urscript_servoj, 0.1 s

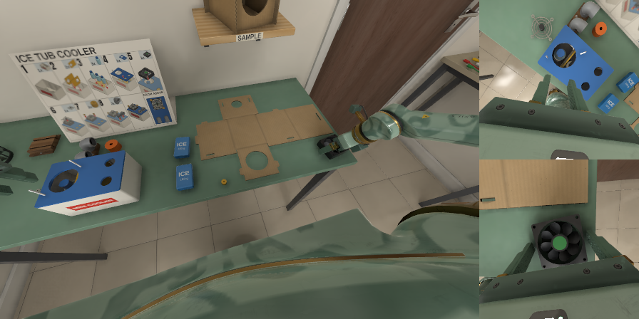R joints 98 92 -121 113 -125 48 10, 395 -468 17, 34 4 -94, 14 -99 0, 102. L joints 107 86 -91 133 -136 108 36, 399 387 212, 28 12 -95, 41 -91 0, 34. Torso joints 298. Base. Camera 147 -19 518, 50 -15 -85, -28 -96 0
servoj([1.7047, 1.6058, -2.1172, 1.9727, -2.1869, 0.8459, 0.1674]) # right
rq_move(19) # right
servoj([1.8742, 1.5070, -1.5967, 2.3186, -2.3676, 1.8809, 0.6229]) # left
rq_move(176) # left
set_torso([0.298])
set_base([0.000, 0.000, 0.0000])

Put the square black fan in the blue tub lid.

servoj([1.7039, 1.6041, -2.1165, 1.9647, -2.1780, 0.8424, 0.1592]) # right
rq_move(84) # right
